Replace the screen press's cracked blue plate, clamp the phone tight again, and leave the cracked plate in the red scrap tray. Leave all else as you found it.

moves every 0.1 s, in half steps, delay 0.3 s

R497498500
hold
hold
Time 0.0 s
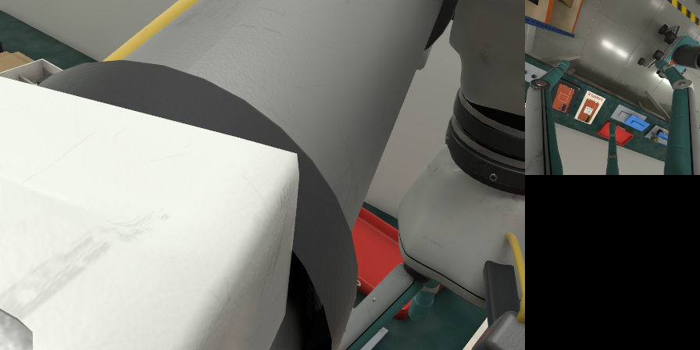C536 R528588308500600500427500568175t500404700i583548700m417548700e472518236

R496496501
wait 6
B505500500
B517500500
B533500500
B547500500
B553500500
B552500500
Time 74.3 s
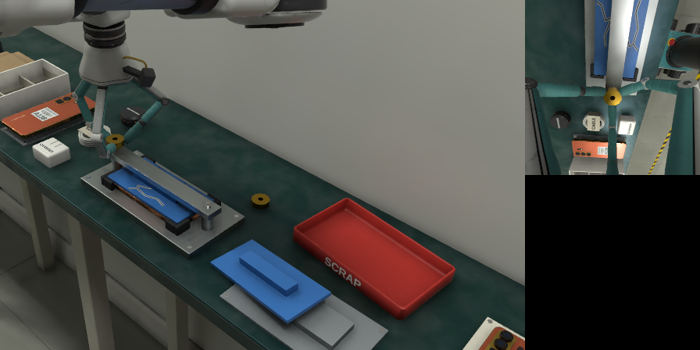C536 R447646464500600500414500449024t500482667i516509667m484509667e503545397

R497496500500354500500
R497496500502352499500e498472507
R497494500502360499500
R497490500500398500500
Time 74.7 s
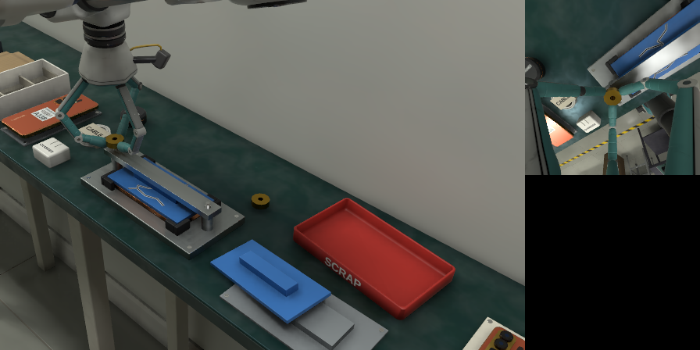C536 R447646464500600500479499402024t500482667i516509667m484510667e502540398

R497488500
R497482500500478500500
R498476501t500504498i494496497m506497497
hold
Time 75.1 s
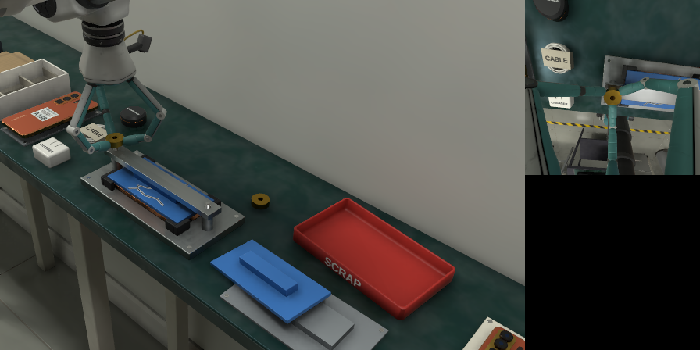C536 R447645464500600500547500412024t500482667i516509667m484510667e502536400

hold
R497494500
R497496500
hold
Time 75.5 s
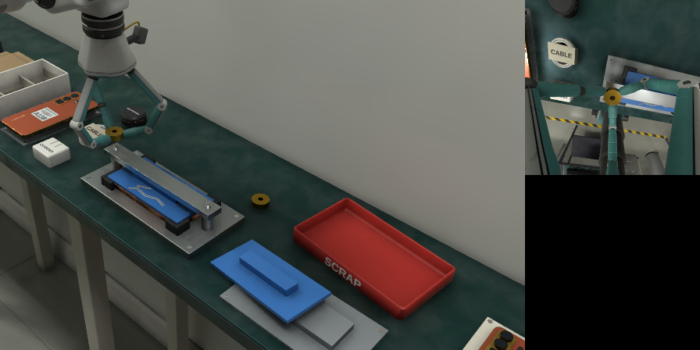C536 R447642464500600500552500415025t500481667i516509667m484510667e502534399

hold
R505492509500536500500
R513488520500572500500e500500500
R520486532500600500500e498502501
R524490537500610500500e495508504
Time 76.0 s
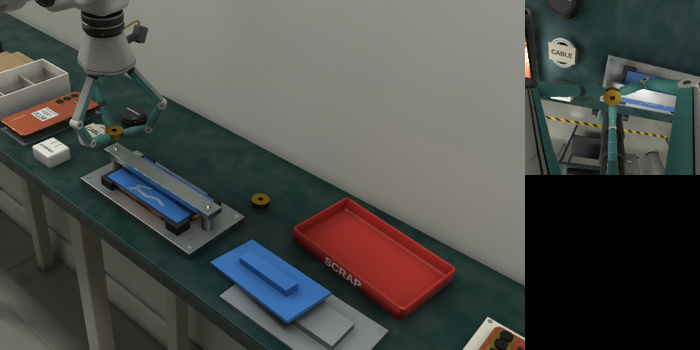C536 R447642464500600500552500415025t500481667i516509667m484510667e502534399

R524492540500614500500t500506497i493496496m507495496e494514505
R524496540500616500500t500507497i492495495m508495495e492514506
R524496540500616500500i491495495e492512506
R524498540500616500500
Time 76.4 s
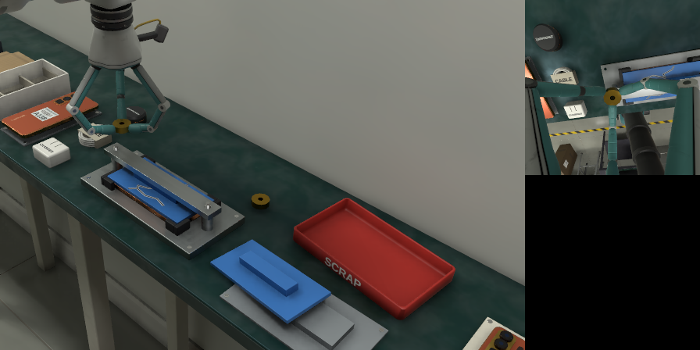C536 R450640468500600500509500400025t500481667i516509667m484510667e502534400

R525500539500616500500
R524504537499618498500
R524508537500618497500e484518512
R523514535500618497500e481522515
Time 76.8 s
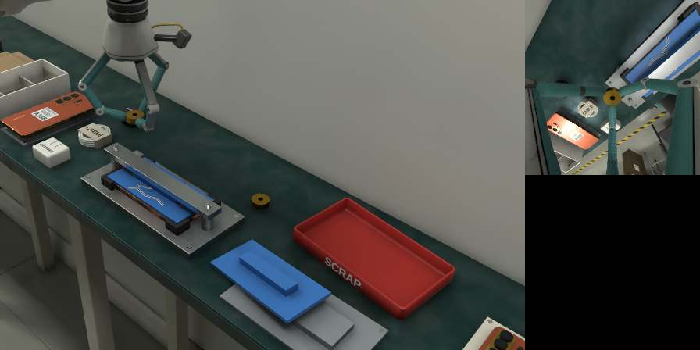C536 R455640475499600500439500420024t500482667i516509667m484509667e500537401

R519520534502616499500e481522515
R518528529500616500500e483528508
R514534524503616500500e485532507
R509538518502616499500e484536505
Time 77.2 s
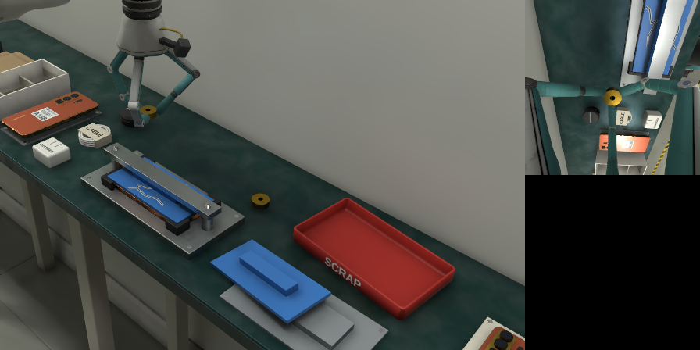C536 R459642481500600500403500475024t500482667i516509667m483509667e497541403

R504542512502616499500e484538505
R503544508500612500500e484536505
R501552504500584500500
R500554503500550500500
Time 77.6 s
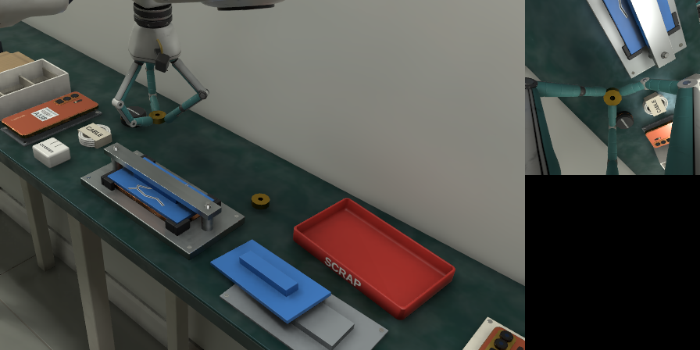C536 R462647485500600500405500531024t500482667i516509667m483509667e495544404

R497550500500522500500
R497538500t500505498i494496497m507496497
R498524497t500502499i498498499m502499499
Rt500499500i501500500m499500500
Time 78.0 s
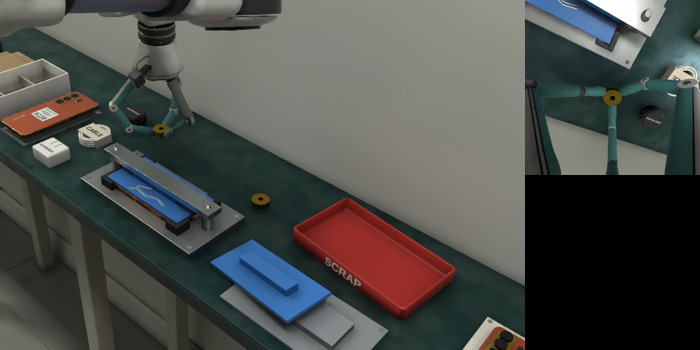C536 R463655486500600500433500574024t500482667i516509667m483509667e493550405

Rt500499500i501501500m499501500
Rt500498500i501501500m499501500
Rt500498500i502501500m498501500
Rt500496500i504502500m496502500
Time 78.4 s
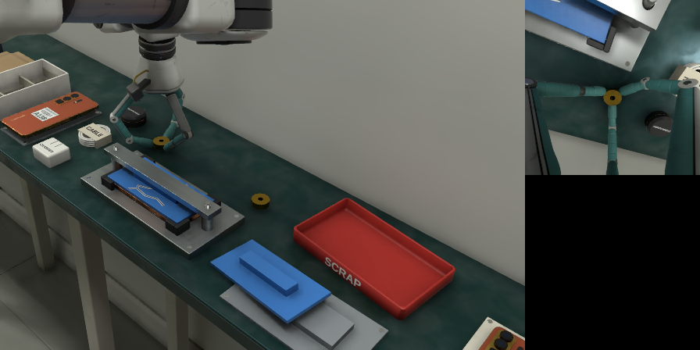C536 R463660486500600500435500576026t500481667i517510667m483510667e491554405

Rt500496500m497502500
hold
hold
hold
hold
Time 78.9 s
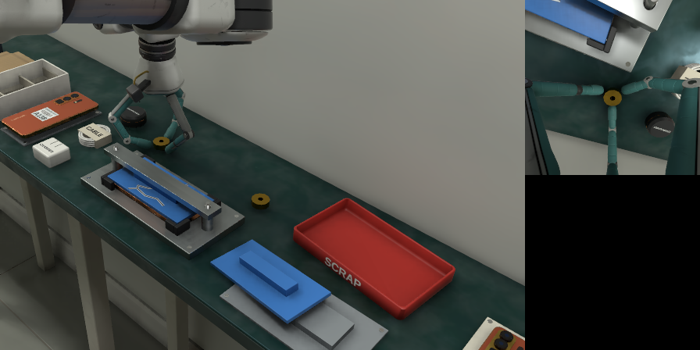C536 R463660486500600500435500576036t500476667i521512667m479512667e491554405

R497476500
R497450500500506500500
R499418493500528500500
R501402482500554500500t500497500i503502500m497502500e539446482
R504402451500582500500t500495500i504502500m496503500
R511414420500602500500
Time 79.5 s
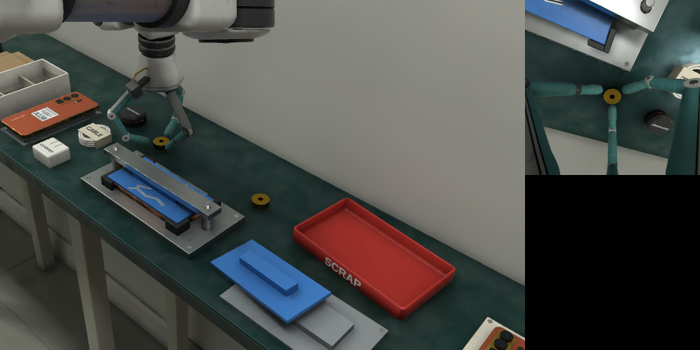C536 R462658486500600500436500577037t500475667i522513667m478512667e492553405

R513440390500612500500
R516464375498616501500e580488404
R516484375498612501500e570498404
R514496382498604501500
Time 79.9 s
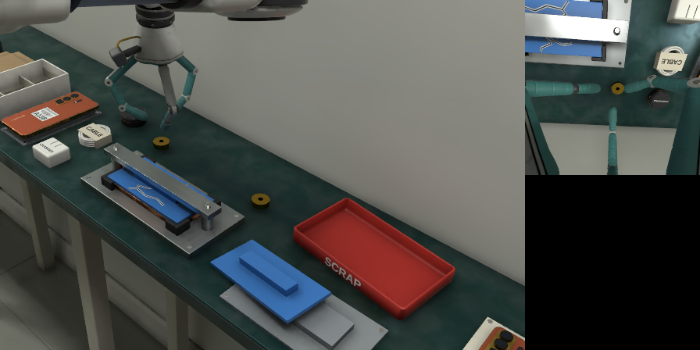C536 R463643480500600501469499595046t500470667i525514667m475515667e501544399

R511504397497590500500
R509510414497576500500
R506518439497556500500
R503522462500538500500
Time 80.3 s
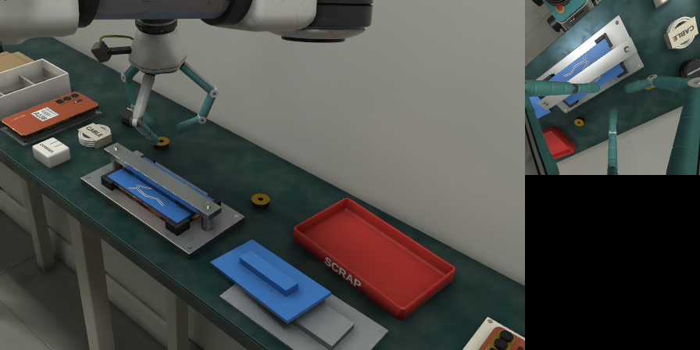C536 R467639460500600501531499595047t500470667i525515667m474515667e513543384

R499518483500520500500
R497510492
hold
hold
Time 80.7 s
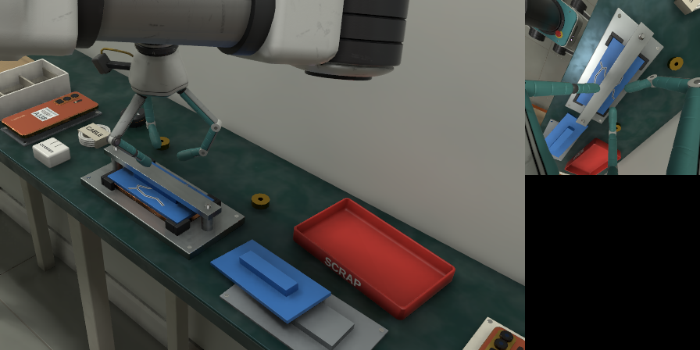C536 R468641448500600500563500578047t500470667i525515667m474515667e518546374

hold
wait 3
R498516501
R498532501
R497542500e494520502
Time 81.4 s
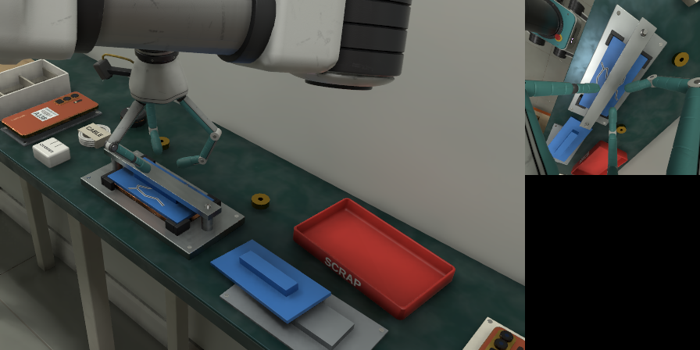C536 R468643447500600500566500575047t500470667i525515667m474515667e518548373

R497538500e496516501
R497526500
hold
hold
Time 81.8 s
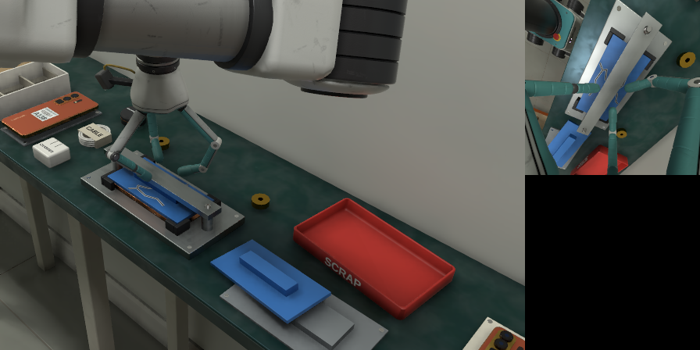C536 R469648447500600500566500575047t500470667i525515667m474515667e517550374

Rt500502500i498499500m502498500
Rt500505500i496498500m504497500
Ri496498500
Rt500504500i497498500m504498500
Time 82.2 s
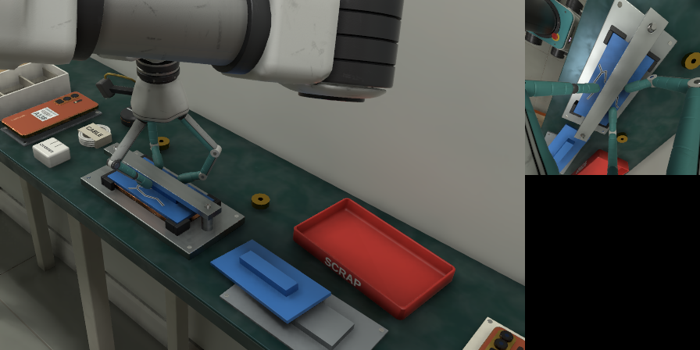C536 R469650447500600500566500575047t500470667i525515667m474515667e517551374

Rt500501499i498499499m502499499
Rt500503498i497498498m503498498
hold
Rt500505499i496497499m503497499
Ri497497499
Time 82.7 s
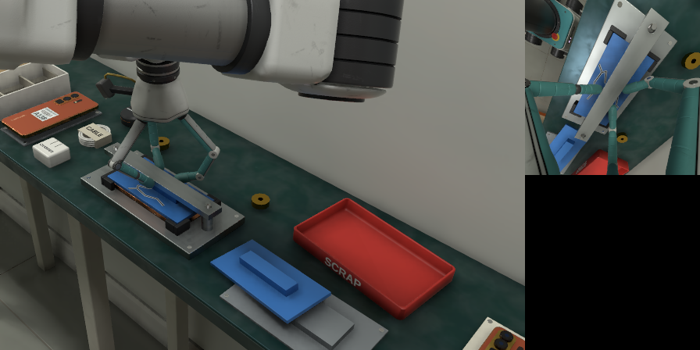C536 R469650447500600500566500575036t500474667i521513667m480512667e517551374

Rt500505498
Rt500504498
Ri499497499
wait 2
R497494500
R497492500
R497486500
R497480500
R497476500
R497474500t500505498i499496500m501496499
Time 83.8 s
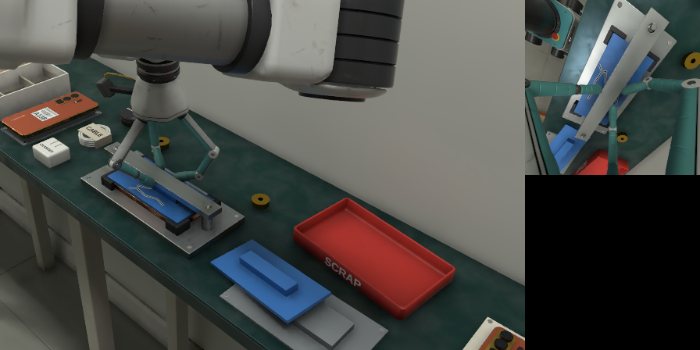C536 R469650447500600500566500575034t500475667i519512666m481512667e517551374

R497474500
R497474500
hold
hold
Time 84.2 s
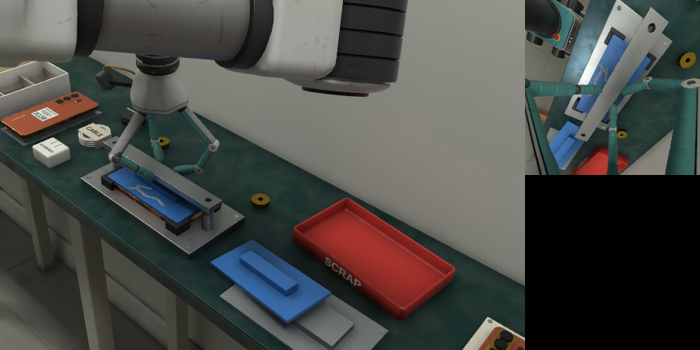C536 R469647447500600500566500575034t500475667i519512667m481512667e517549374

hold
hold
R508488514t500506497i499496498m501496499
R524482530
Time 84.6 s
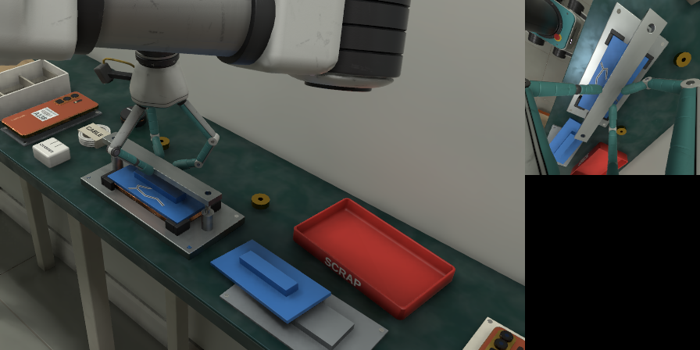C536 R469644447500600500566500575034t500475667i519512667m481512667e518548374

R544482552m501495498
R559488568i499495498e490486526
R571492584e484488535
R579498593501500502500e478494543
R580514595e472506545
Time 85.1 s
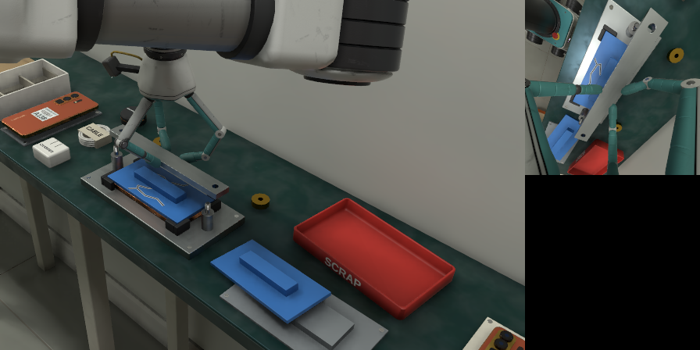C536 R472642451500600500566500575034t500475667i519512667m481511667e517547375

R577532587503500500500e466518550
R560554570e463532544
R542568551e465540533
R524570530e470542524
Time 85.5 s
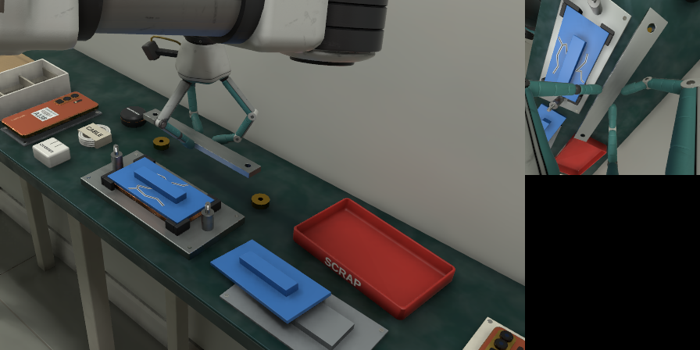C536 R484643466499600500566501575034t500474667i519511667m481511667e514546382

R511564514e477538513
R504552505e484528505
R500538500503500500500
R497522500
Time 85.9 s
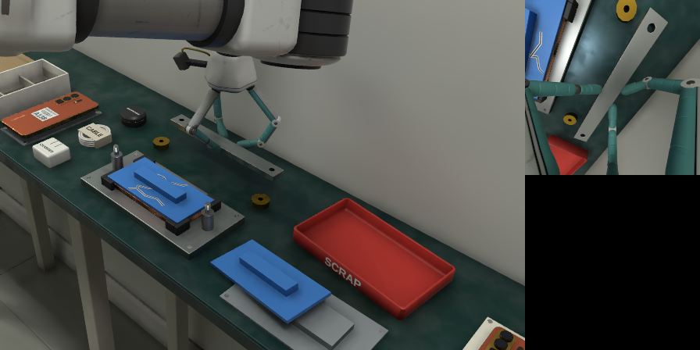C536 R493653476499600501566500575034t500474667i519511667m481511667e508551388

hold
hold
hold
hold
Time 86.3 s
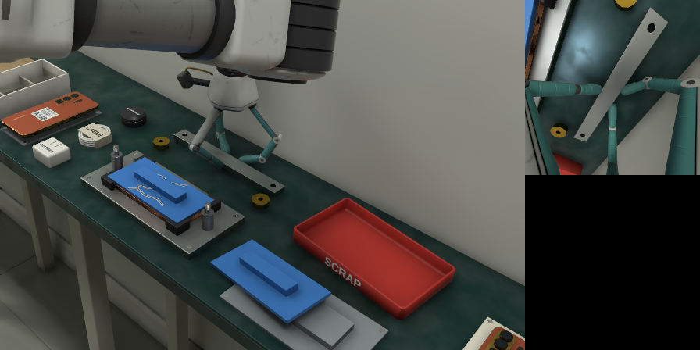C536 R494661476498600502566500575034t500474667i519511667m481511667e506555389

R497498500t500503499i499498500m500498500
Rt500501500i499500500m500500501
Rt500499500i501500500m499500500
Rt500498500i502501500m498501500
Rt500498500i503501500m497501500
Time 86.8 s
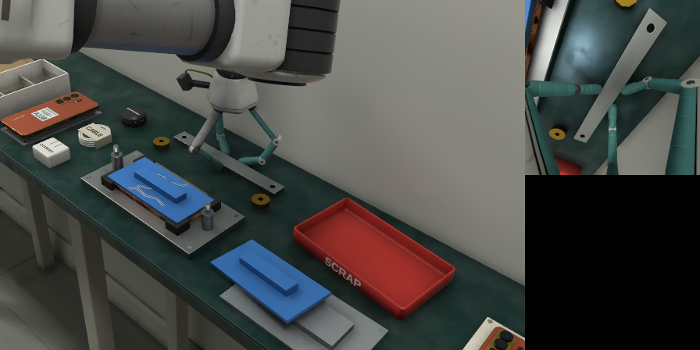C536 R494661476498600502566499575034t500474667i519511667m481511666e506556389

Rt500498500
hold
hold
hold
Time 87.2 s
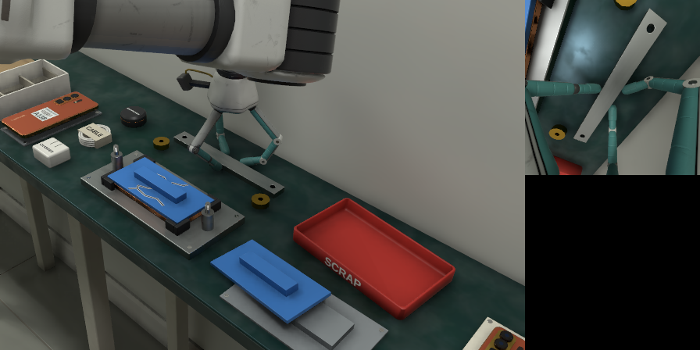C536 R494661476498600502566500575039t500472667i521513667m478512667e506556389

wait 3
R499476498
R496452498
R491422492499502498500t500501500
R481406482i502501500m498501500
R462406459i503501500e536448469
R443416438499500498500e539452459
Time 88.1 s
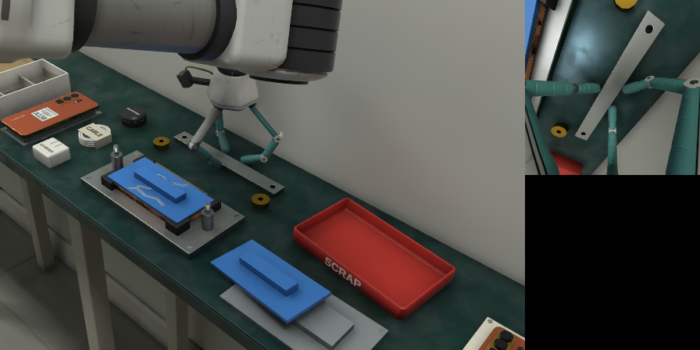C536 R494659476498600502566500575041t500471667i522513667m478513667e507555389

R426442416e538464452
R416466406497500500500
R416488406497500500500
R421498412
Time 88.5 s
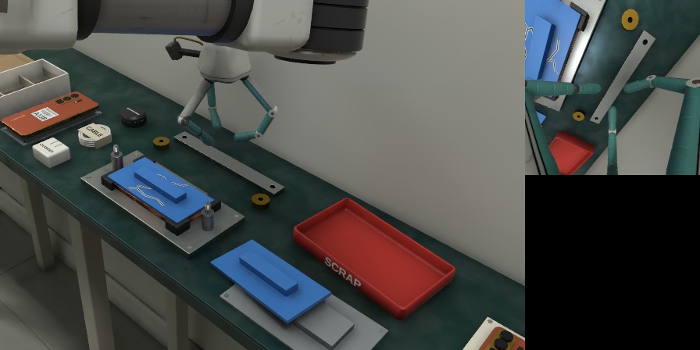C536 R489644471499600502566499575043t500472667i524514667m476514667e512547384

R431506425497500500500
R442510439
R459518458
R473524475
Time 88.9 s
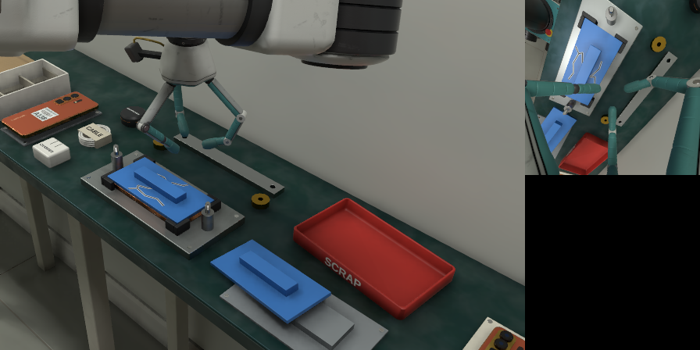C536 R476640456500600501566499575044t500472667i525514667m476514667e517545376

R486520488
hold
R496502498
hold
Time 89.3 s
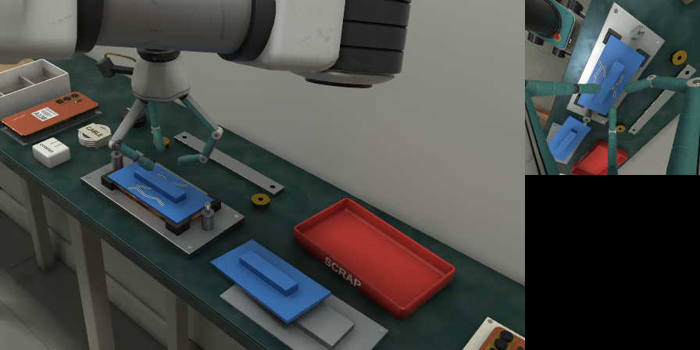C536 R469644448500600500566500575044t500472667i525514667m476514667e518548374

hold
hold
hold
hold
R497510500
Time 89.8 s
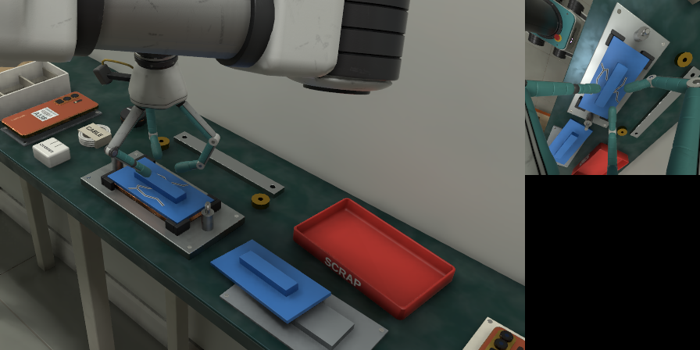C536 R468645447500600500566500575044t500472667i525514667m476514667e518549374

R497522500e497506502
R497534500
R498536501
R497532500
R497526500
hold
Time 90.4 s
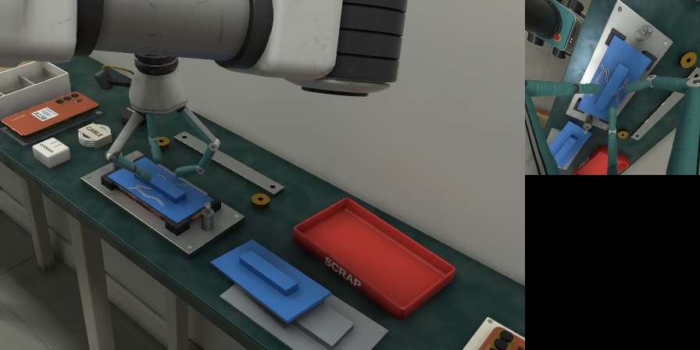C536 R468648447500600500566500575044t500472667i525514667m476514667e517550374

hold
hold
R497500500t500503500i498499500m502499500
Rt500505500i496498500m504498500
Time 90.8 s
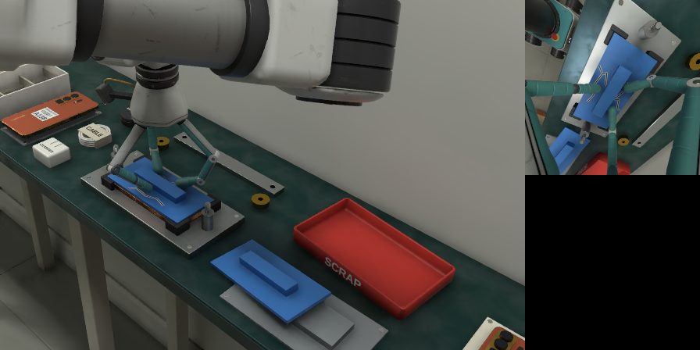C536 R468653447500600500566500575044t500472667i525514667m476514667e516552374

Rt500505500i496498500
Rt500505500i496498500m504498500
Rt500501500i499500500m501500500
Rt500503499i497498499m503498499
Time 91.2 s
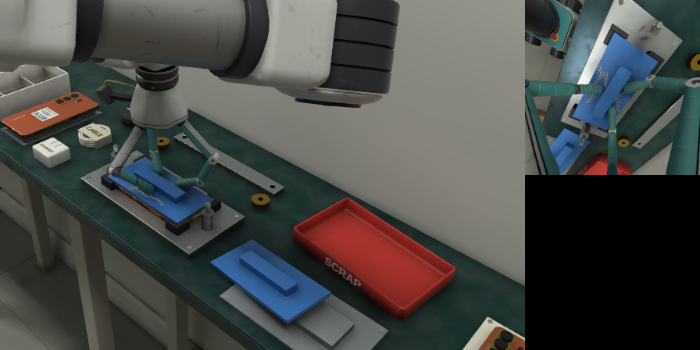C536 R468653447500600500566500575039t500475667i523513667m478513667e516553374

Rt500503498i496497498m504497498
Rt500504498i495497498m505497498
hold
Rt500505498
Ri498497499
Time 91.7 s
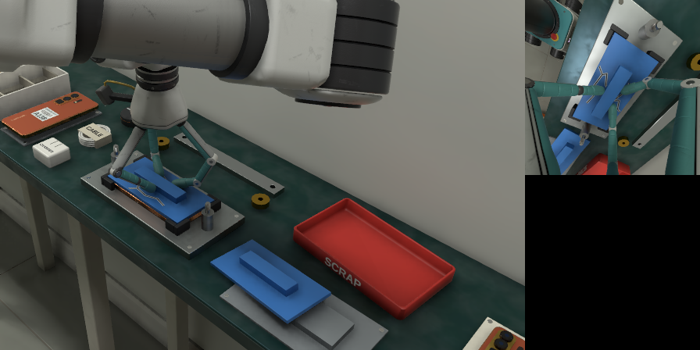C536 R468653447500600500566500575029t500479667i518511667m482511666e516553374

Rm501497499
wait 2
R497494500
R497490500
R497486500
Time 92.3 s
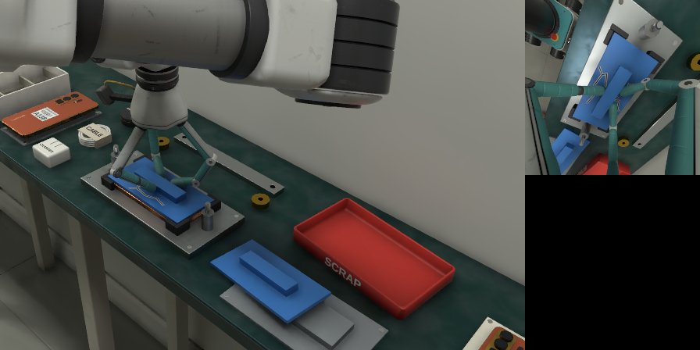C536 R468653447500600500566500575027t500479667i516511666m484511666e516553374

R498482501
R498478501
R497478500
R497482500i499496499m501496499
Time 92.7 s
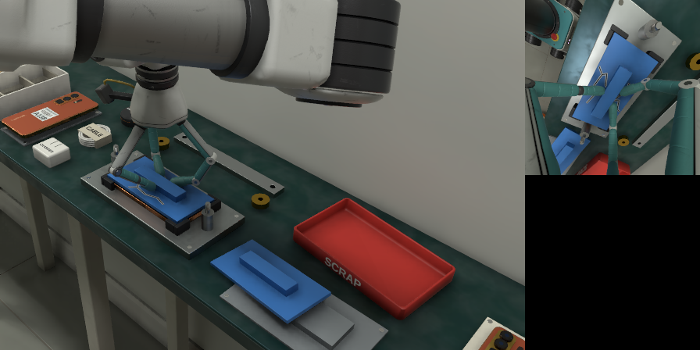C536 R468652447500600500566500575027t500479667i516511666m484511666e516552374

hold
hold
hold
hold
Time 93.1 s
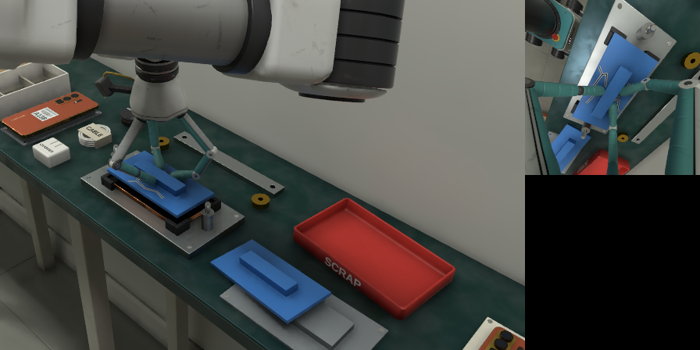C536 R468649447500600500566500575027t500479667i516510666m484510666e517551374

R500476497t500506498i499496499m502496499
R508456497t500506497i498495498m502495499
R533444487499502498500
R561448477499504498500t500506498i496497498m504497498e528460455
R591462467e535462432
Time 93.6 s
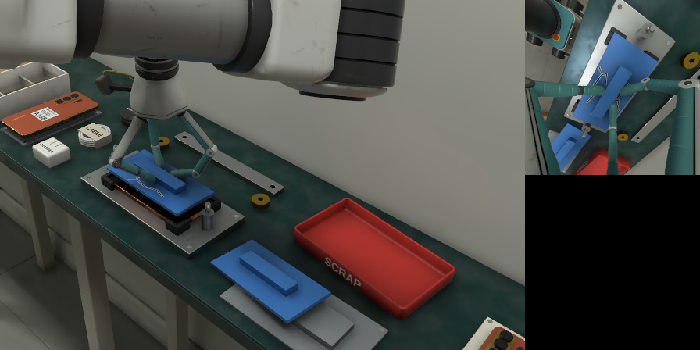C536 R468647447500600500566500575026t500479667i516510667m484510666e518549373

R609478460500504500500e535468419
R621490456500506500500
R625496455
R625498455500506500500
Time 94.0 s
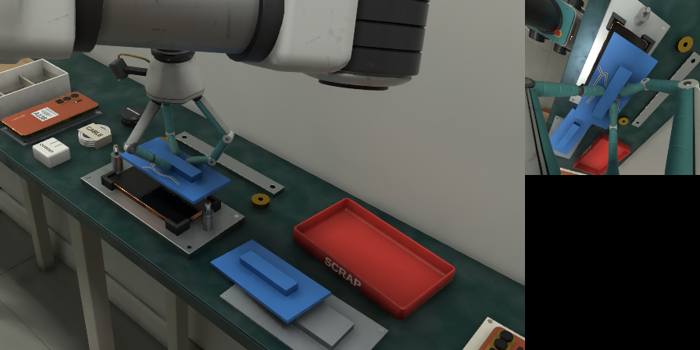C536 R477640444501600500567500574026t500480667i515511667m485511667e521545368

R625496455
R625496455500504497500e514484428
R625496455500504497500e511484433
R625496455500506497500e509484440
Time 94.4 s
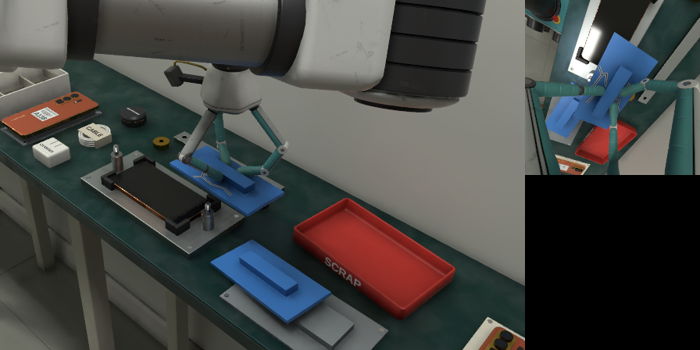C536 R497640437500600500569500572025t500480667i515511667m485511667e526542354

R624496453t500505497i498496498m502495498e506488447
R622496455500506500500e504490451
R621498456e502494458
R613504459502504499500m503497498e501498466
